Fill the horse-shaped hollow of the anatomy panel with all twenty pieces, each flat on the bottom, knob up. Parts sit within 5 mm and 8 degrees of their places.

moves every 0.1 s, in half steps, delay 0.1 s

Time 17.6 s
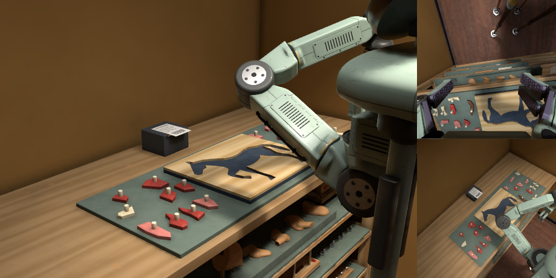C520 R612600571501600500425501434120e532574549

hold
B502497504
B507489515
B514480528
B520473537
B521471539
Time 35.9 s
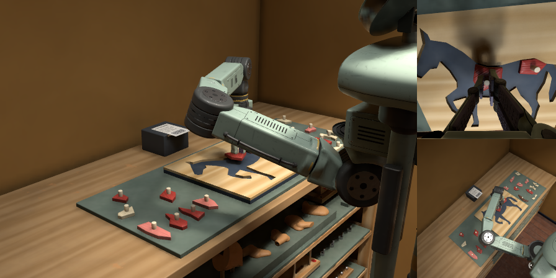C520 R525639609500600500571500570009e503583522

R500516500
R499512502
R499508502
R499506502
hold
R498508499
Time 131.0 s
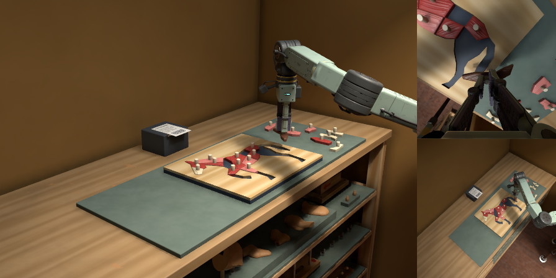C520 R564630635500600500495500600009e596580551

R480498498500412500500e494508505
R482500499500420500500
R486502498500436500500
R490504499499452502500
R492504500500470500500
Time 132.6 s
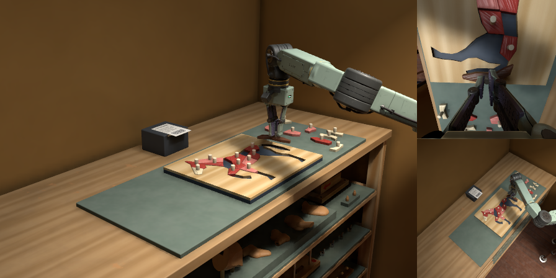C520 R559633635501600500422500563009e596579553

R500520500
R500522500
R500522500
R500520500
R500514500
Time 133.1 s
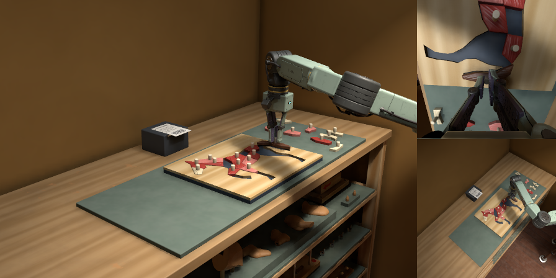C520 R559639635501600500421500561009e595581552

R500510500500502500500
R500508500
R500506500
hold
hold
R500502500500500500512
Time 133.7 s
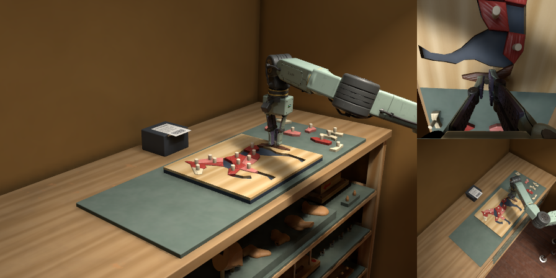C520 R559641635500600500421500562009e595582552

hold
hold
hold
hold
hold
R500494500
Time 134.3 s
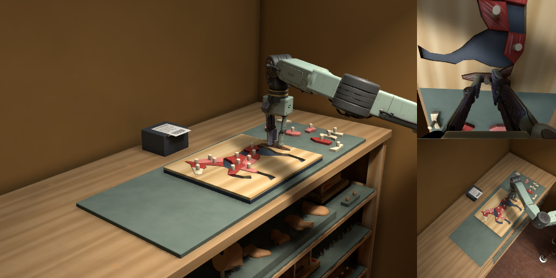C520 R559641635500600500421500562021e595582552

R500486500
R500474500
R501464498
R506462500500504500505
R518468501500512500500
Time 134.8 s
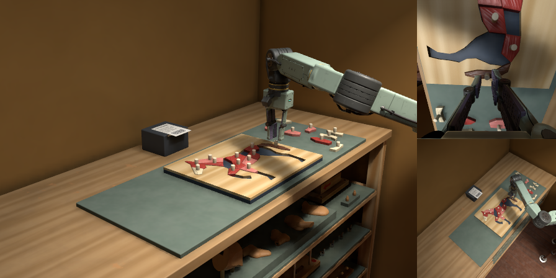C520 R559635635500600501422500562021e595580552

R539480504498528499500
R567492508500544500500e502506486
R595498510500562500500
R620500512501580498500
R632500511499590498500
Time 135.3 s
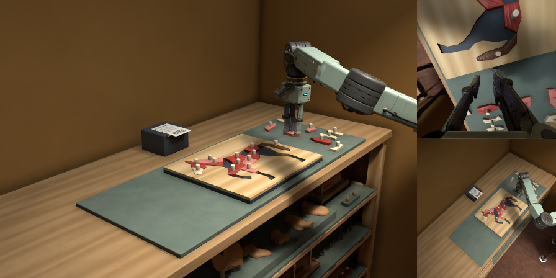C520 R576631637500600500451500587026e597579550

R636500513499592498500
R622502510501582498500
R600506508501568498500
R575514506501550498500
R546520506499530498500
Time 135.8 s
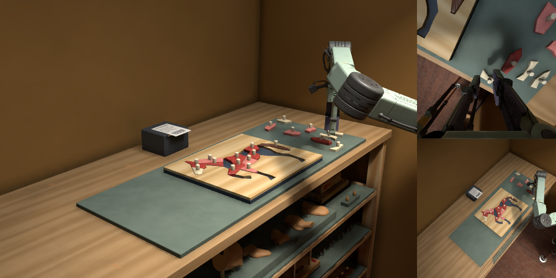C520 R607632639499600500521500598026e596581550

R522524503499516498500
R508522502e491520503
R502514501
hold
hold
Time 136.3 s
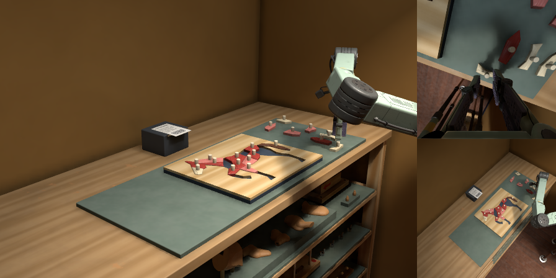C520 R611637640500600500531500595026e593585552

hold
R499506502
R499512502
R500518500
R500522500
R500522500
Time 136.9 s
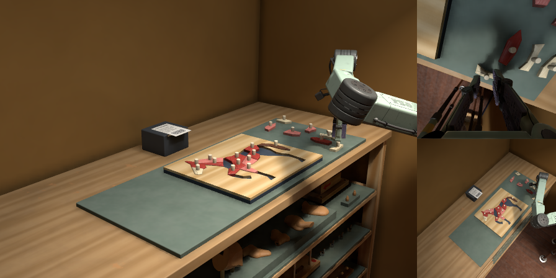C520 R611639640500600500531500595026e593586552

R500520500
R500514500
R500508500500500500474
R500504500
hold
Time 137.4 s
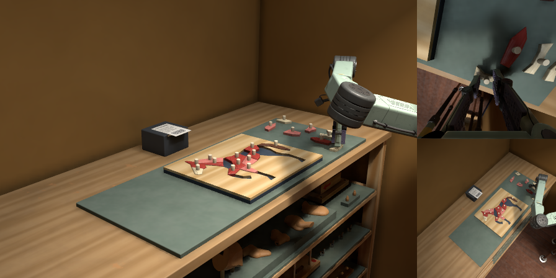C520 R611643640501600500531500595025e592588552

hold
hold
hold
hold
hold
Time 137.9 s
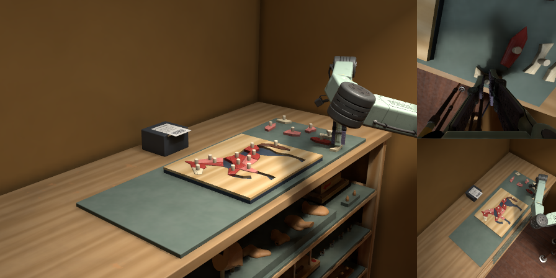C520 R611644640500600500531500595009e592588552

R500498500
R500486500
R500470500
R499454498
R497446497500498500500
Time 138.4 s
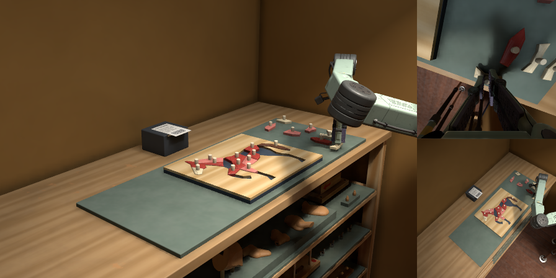C520 R611641640500600500531500595009e593586552

R487452488500492500500
R474464475500482500500
R451482456500468500500
R431494437500456500500
R414500419500446500500e539514422
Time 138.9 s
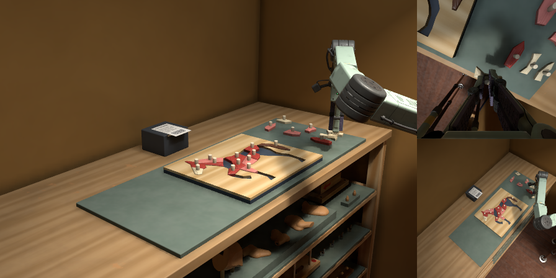C520 R605630635500600500519500598009e597582546

R404500410500440500500
R394502403498432499500
R394502403498432501500
R393500400498432501500
R393500400498432501500
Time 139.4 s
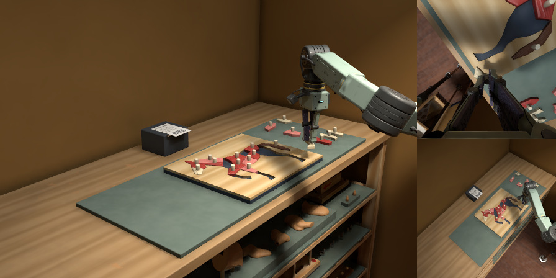C520 R580630611502600501463500593009e609585527

R394500403498432501500e522500477
R399500408497434503500
R410502418499442504500
R425502431499452504500
R446504452498466501500
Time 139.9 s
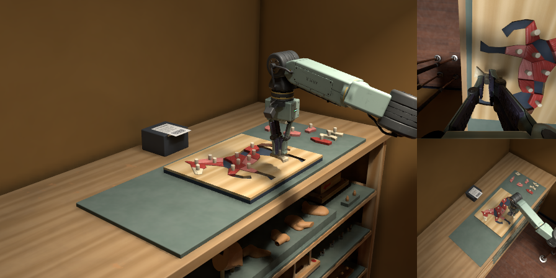C520 R553630586501600501417501556009e614584521

R466506473498480501500
R483508488
R494506498499498502500
R499506502
R500506500
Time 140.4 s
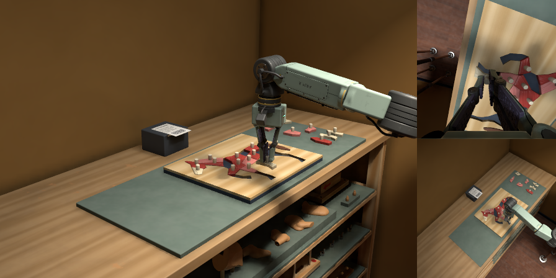C520 R545632578500600500408500540009e613585522

R500504500
hold
hold
R500502500500502500500
R500506500500506500500
R500510500500508500500
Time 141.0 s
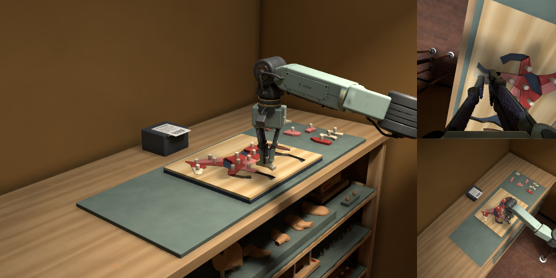C520 R545633578500600500409500541009e613585521

R498514499
R498518499500502500500
R500522500
R500522500
R500520500
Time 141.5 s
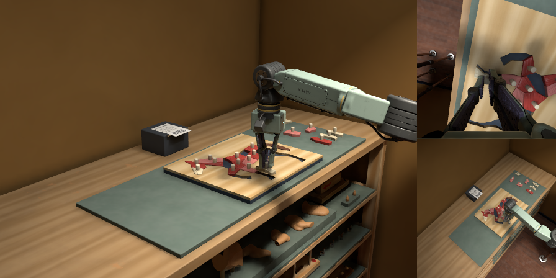C520 R545637578500600500410500544009e613587521

R500514500
R500510500
R501508498
R502506501
hold
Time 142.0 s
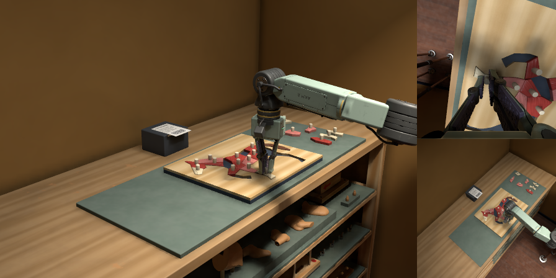C520 R545641578500600500410500544009e613589520

R500502500
hold
hold
R500502500500500500512
hold
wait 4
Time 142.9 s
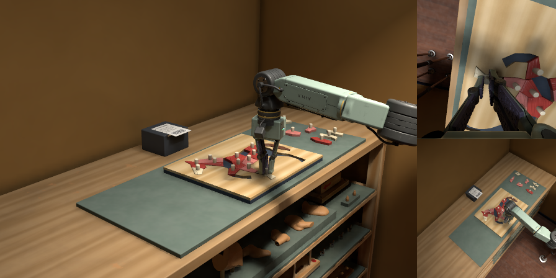C520 R545641578500600500410500544010e613589520

hold
hold
R500494500
R500486500
R500474500
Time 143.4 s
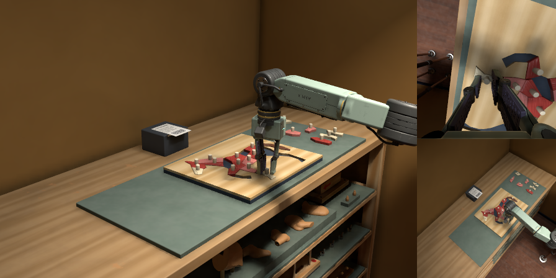C520 R545640578500600500410500544021e613589520

R500464500
R505462506500506500505
R510468516500512500500
R522480532501526498500
R538492554501544498500
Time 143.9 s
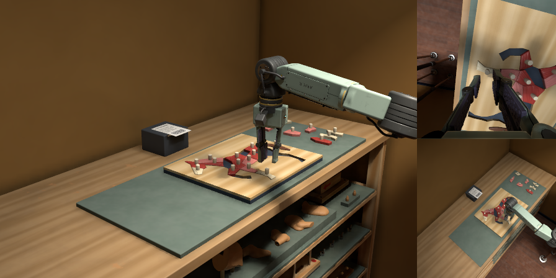C520 R546632580500600500413500550026e613585521

R554498577500562500500e484512512
R567500594500578500500
R578500608501590498500
R582500613501594498500
R584500616502596499500
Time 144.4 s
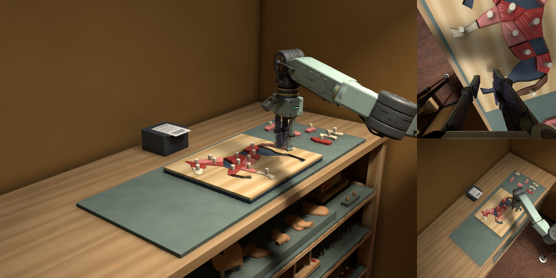C520 R563631603500600500463501593026e608587526

R584500616502596499500
R584500616501596498500
R583500618501596498500
R582500615502594499500
R578500608502590499500
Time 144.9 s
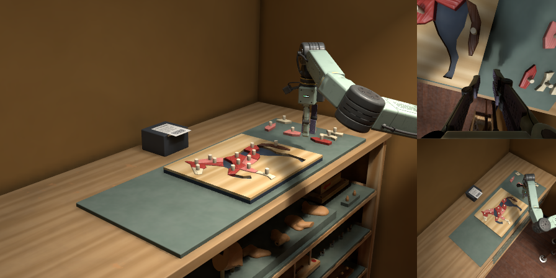C520 R585631635500600499549500587026e596588545

R569502596502580499500e474486590
R558506583502566499500e484482579
R539510556502546501500
R523520534502528501500
R511524518501514498500
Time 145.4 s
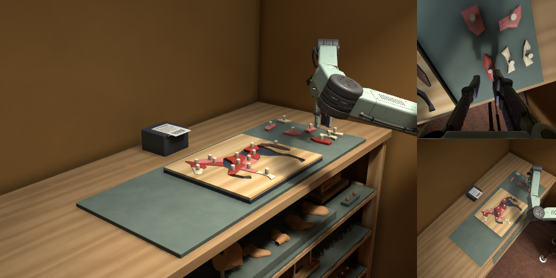C520 R600633655500600500590500544026e589586567

R504520507501506498500
R500512500
hold
R500502500
hold
hold
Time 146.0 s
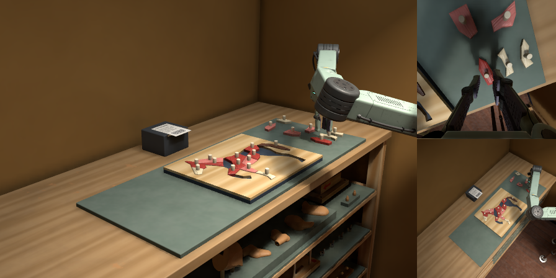C520 R601637657501600500592499540026e588589569

R498504499
R498512499
R498520499
R500524500
R500524500
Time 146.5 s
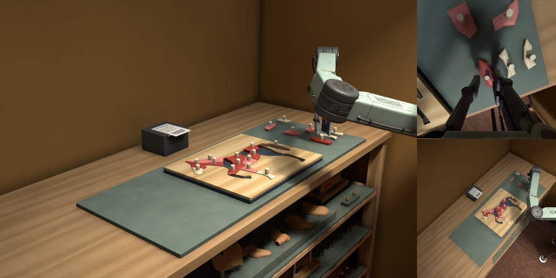C520 R601640657501600500592499540026e587590569

R500520500
R500514500
R500508500500500500474
hold
hold
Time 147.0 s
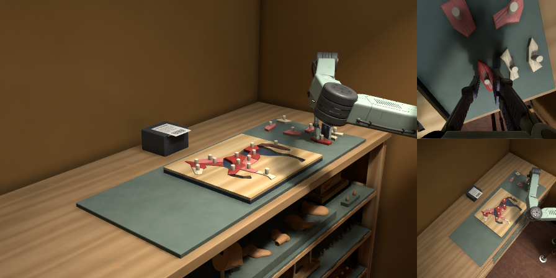C520 R601644657501600500592499540024e587592568

hold
hold
hold
hold
hold
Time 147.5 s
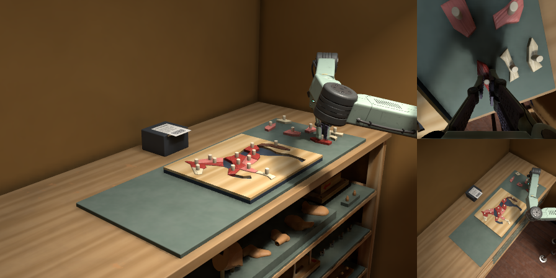C520 R601644657501600500592499540009e587592568

R500498500
R500486500
R500472500
R498454499
R495444496
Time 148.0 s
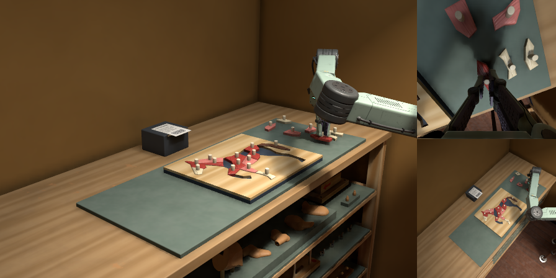C520 R601640657501600500592499540009e587591568

R484450491500502500500
R470462482
R444482470500504500500
R421494457500508500500
R397502445500510500500e514498448
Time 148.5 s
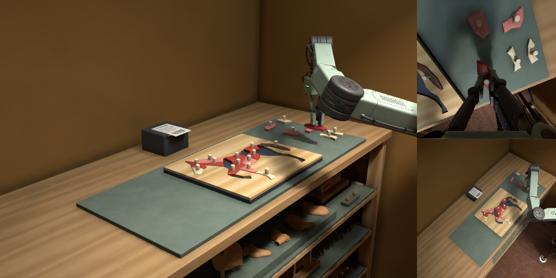C520 R592630652501600500593499537009e589587565

R387502438500512500500e518490449
R380500434499512502500
R382500434499512502500
R392502442499510502500
R414502455499508502500
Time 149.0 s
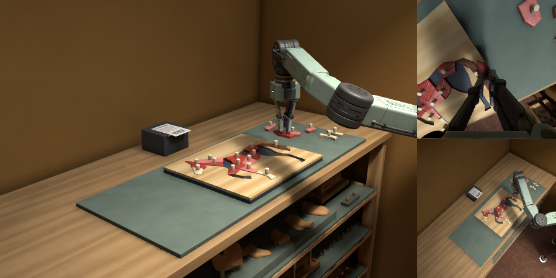C520 R562630635502600500596498527009e592589553

R439504467499506502500
R460506479499504502500
R481508492
R494508498
R500506500
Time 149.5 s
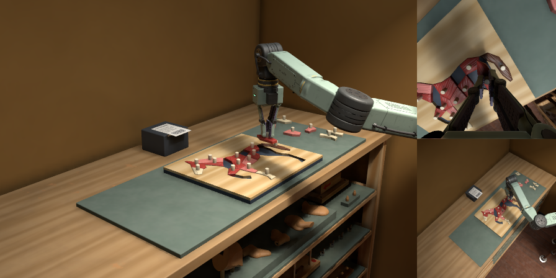C520 R550632629501600500597499524009e592591552

R500504500
hold
hold
hold
R500504500500506500500
R500506500500512500500e503492497
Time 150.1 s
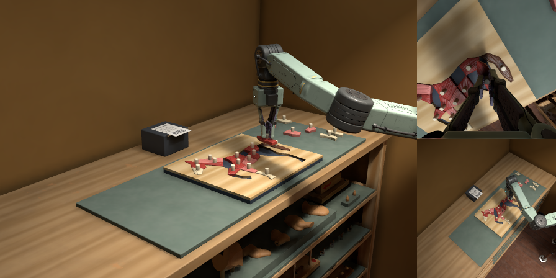C520 R550632629501600500597499524009e592591552

R500510500500512500500e505486497
R500514500500508500500e506488495
R500520500e501502496
R498524499e499508496
R500522500
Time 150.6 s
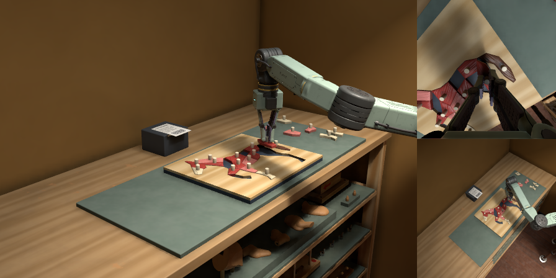C520 R550636629501600500599499516009e592590551

R500520500
R500514500
R500510500500498500500
R499506502500496500500
R499506502
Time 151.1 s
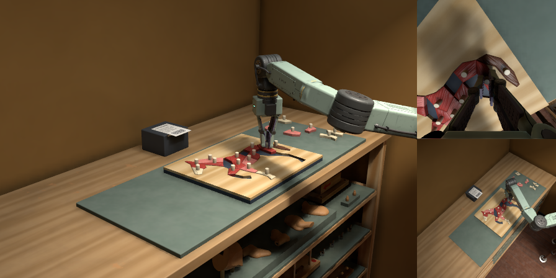C520 R550640629501600500599499517009e592592550

hold
hold
R500502500500500500512
hold
hold
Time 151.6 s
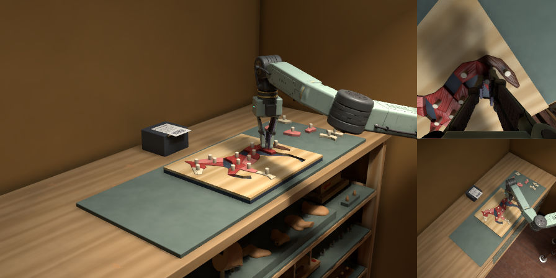C520 R550641629500600500598500518010e592592550

hold
R500500500
hold
R500496500
R500486500
R500472500
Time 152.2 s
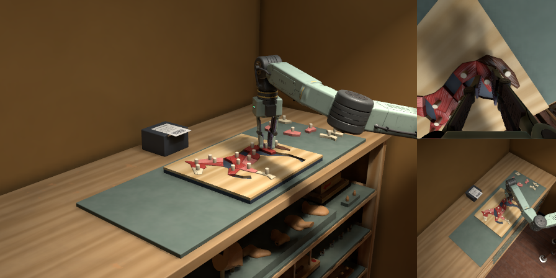C520 R550641629500600500598500518021e592592550

R500462500
R503462505500502500505
R509470513500504500500
R518480531500508500500
R529492549500514500500
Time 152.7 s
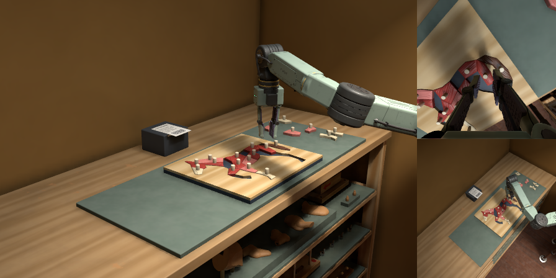C520 R551632631500600500599500516026e592588552

R541498569500522500500
R553500585500526500500
R560500598500530500500
R563500603500532500500
R563500603501532498500
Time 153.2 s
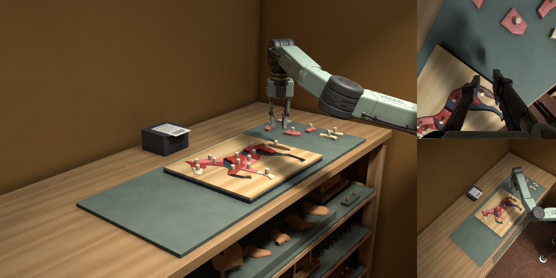C520 R564631652500600500600500493026e589586565

R560500598501530498500
R553502587502526501500
R545504572502522501500
R534512552502516501500
R518520531502510501500
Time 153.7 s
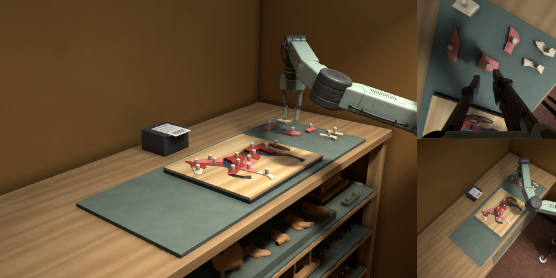C520 R578632675501600500595499469026e587586586

R508524515
R503520505
R501512502
R500506500
hold
